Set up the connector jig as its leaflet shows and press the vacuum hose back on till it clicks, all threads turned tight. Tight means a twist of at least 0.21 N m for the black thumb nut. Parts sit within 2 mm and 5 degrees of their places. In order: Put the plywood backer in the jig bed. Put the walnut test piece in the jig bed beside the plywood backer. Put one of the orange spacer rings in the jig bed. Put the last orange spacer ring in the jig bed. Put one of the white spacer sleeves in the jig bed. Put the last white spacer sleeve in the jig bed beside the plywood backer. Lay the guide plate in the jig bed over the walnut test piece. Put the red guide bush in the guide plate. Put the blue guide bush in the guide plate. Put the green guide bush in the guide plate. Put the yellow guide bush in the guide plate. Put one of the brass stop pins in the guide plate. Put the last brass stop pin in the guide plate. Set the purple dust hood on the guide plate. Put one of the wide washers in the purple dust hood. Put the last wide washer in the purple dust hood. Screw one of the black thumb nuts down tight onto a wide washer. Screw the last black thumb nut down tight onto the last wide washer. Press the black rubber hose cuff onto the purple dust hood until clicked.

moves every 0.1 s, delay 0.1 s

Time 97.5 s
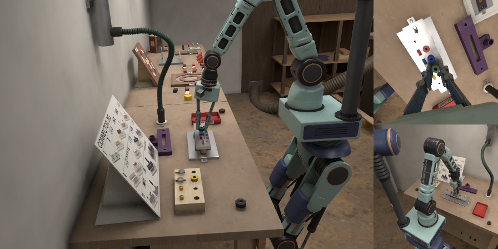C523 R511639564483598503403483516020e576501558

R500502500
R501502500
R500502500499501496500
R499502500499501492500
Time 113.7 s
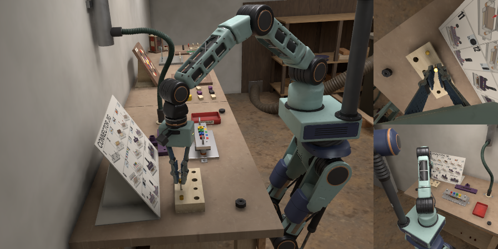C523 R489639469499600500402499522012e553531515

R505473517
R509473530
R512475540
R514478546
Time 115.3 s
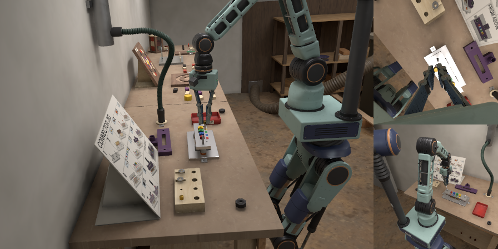C523 R513622539499600500403499523012e583498551

R502531508500500500500e483507494
R501521503
R501510501
R500503500
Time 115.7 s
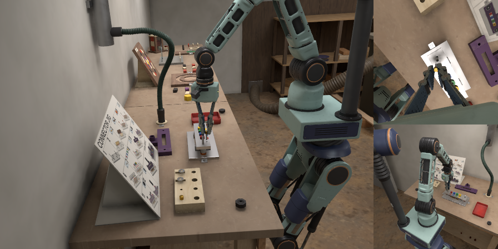C523 R514633542500600500403500523012e576501550

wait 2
R500500500
hold
R500501500
R500502500
R500504500
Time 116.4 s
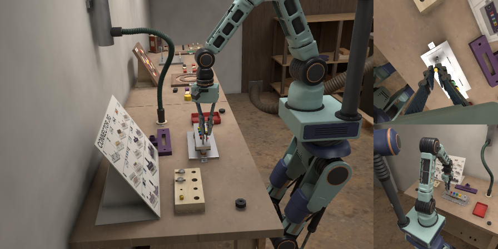C523 R514634542499600500403499523012e575501550

R500504500
R500505500
R500505500
hold
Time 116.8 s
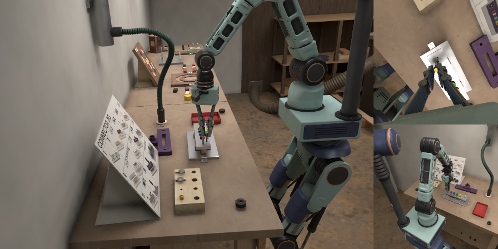C523 R514636542499600500403499523012e574502549

hold
hold
R500507500
R500513500
R500514500
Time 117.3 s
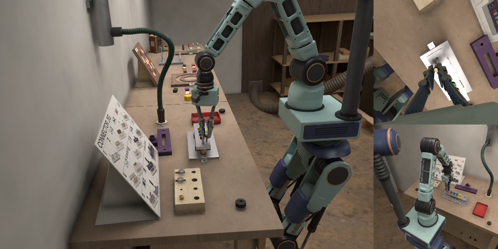C523 R514638542500600500403499523012e573503549

R500511500
R500506500
hold
hold
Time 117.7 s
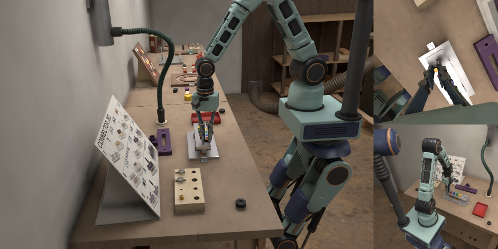C523 R514642542499600500403499523012e570504549

R500502500500500500510
hold
hold
R501501500
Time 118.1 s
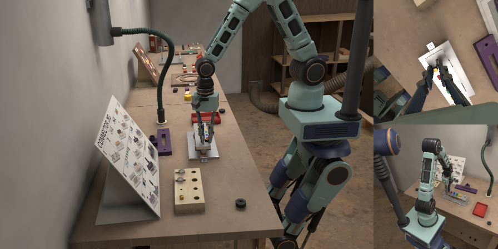C523 R514642542499600500403499523022e570504549

R500499500
R499501500
hold
hold
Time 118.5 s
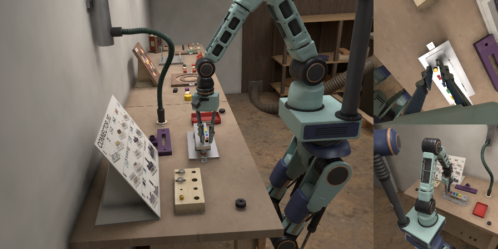C523 R514642542499600500403499523022e570504548

hold
hold
R501499500
R501498499
R500496499
